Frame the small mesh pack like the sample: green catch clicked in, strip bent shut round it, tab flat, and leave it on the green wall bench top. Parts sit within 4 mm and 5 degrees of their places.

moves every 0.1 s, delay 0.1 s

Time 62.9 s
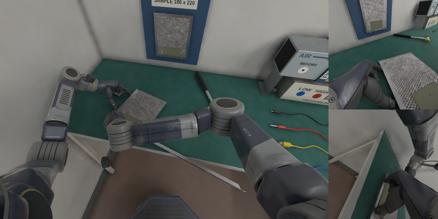C553 R457634331524586544412500548052t511501626i514593627m506543568r490541561l479541555e546588311 L449634370547583470445500416062t515505624i515400625m506457574r490459566l479461559e414608289 E501553

R525483488494503504500m500500505r500500502l500500502 L512496491505494507500t500501500
R535482482493504507500t501495499r500500502e537504498 L510505492504496505500
R542484479492505509500r500500502l500500502e546508494 L503510496501498502500
R545489479492505511500r500500502e553514486 L498513499
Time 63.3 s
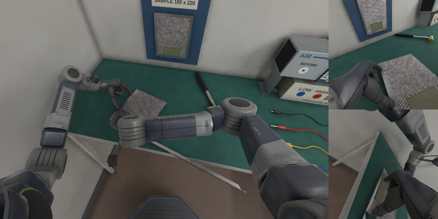C553 R469628325518592535414497552062t515492624i515596626m506543574r490541563l478540557e562590310 L452634368542587476451500413062t515506624i515401625m506457574r490459566l479461559e414612284 E501553

R546493478493505512500e556518477 L498514500
R546494478492506512500r500499501l500499501e557517470 L499514499t496498500i498500500
R545496479491506511500r500499501e556514464
R543499480490505509500l501499501e554510459 Lt493497501
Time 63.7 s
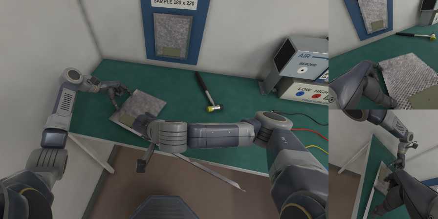C553 R488624316503597523420488559063t515492624i515596626m506543574r490541565l478540559e586597298 L451635369543587476451500413064t520507624i518401625m506457574r490459566l479461559e413612285 E501553

R542501481488505508500e551505454 Lt492497501i496500500
R541503481486505506500 Lt491497501
R541505481486504505500 Lt490497500i495499500
R540505482486504505500 Lt489496500i495499499
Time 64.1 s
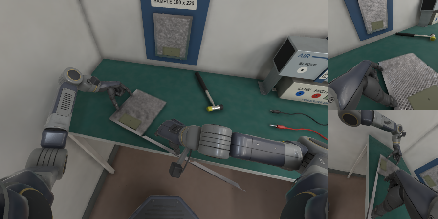C553 R506625306492600506427490567063t515492624i515596626m506543574r490540566l479539559e608598275 L451635369543587477451501413063t520507625i518402626m506457574r490459566l479461559e413612286 E501553

R539506483486505505500 Lt494494501i497504501
R535508485487504505500 Lt495486502i498512501m500500497r500500498l500500498
R530510487490503504500 Lt497477503i499521502r500500497
R523511490494503503500e512482460 Lt497476503i499523502m500500497r500500497l501500497
